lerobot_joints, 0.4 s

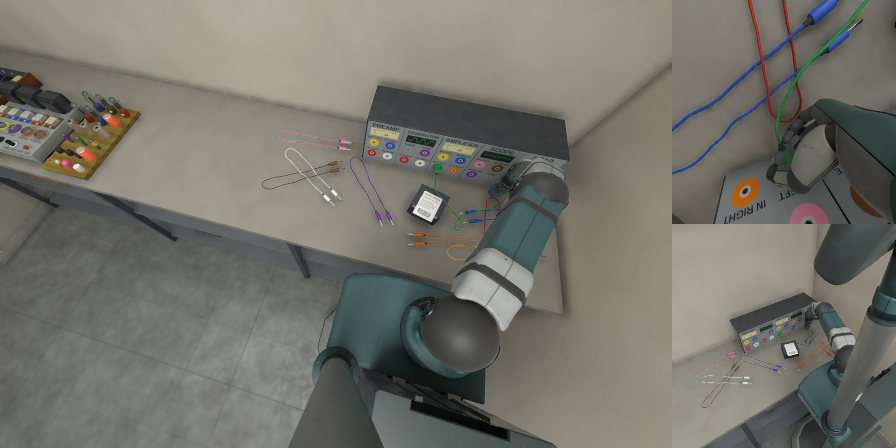R joints 25 85 49 22 -142, 709 -338 895, 53 -65 -54, -10 58 -81, 7, tips 18 31 107, 18 62 108, 6 43 69. Torso joints 850. Base. Camera -2 189 1778, 40 11 -91, 26 -96 0
{"j1.pos": 25.0, "j2.pos": 85.2, "j3.pos": 49.2, "j4.pos": 21.8, "j5.pos": -142.3, "grip.pos": 7, "thumb_x.pos": 18.3, "thumb_y.pos": 30.5, "thumb_z.pos": 107.1, "index_x.pos": 18.4, "index_y.pos": 62.3, "index_z.pos": 108.2, "middle_x.pos": 6.3, "middle_y.pos": 43.0, "middle_z.pos": 69.3, "t1.pos": 849.5, "forward.pos": 0.0, "left.pos": 0.0, "turn_left.pos": 0.0}

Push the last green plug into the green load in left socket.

{"j1.pos": 25.2, "j2.pos": 84.3, "j3.pos": 51.2, "j4.pos": 20.9, "j5.pos": -142.3, "grip.pos": 7, "thumb_x.pos": 17.4, "thumb_y.pos": 31.4, "thumb_z.pos": 106.3, "index_x.pos": 18.2, "index_y.pos": 62.3, "index_z.pos": 108.2, "middle_x.pos": 6.3, "middle_y.pos": 43.9, "middle_z.pos": 74.1, "t1.pos": 849.5, "forward.pos": 0.0, "left.pos": 0.0, "turn_left.pos": 0.0}
